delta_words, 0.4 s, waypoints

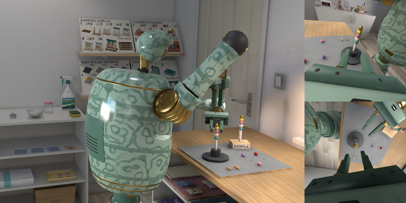R 297 331 1698, 0 100 1, 70 -1 72, 34. L 315 469 1782, -13 34 -93, -99 0 14, 34. Base. Camera 590, 1 19 98, 100 -3 0

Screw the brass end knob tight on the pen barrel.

done
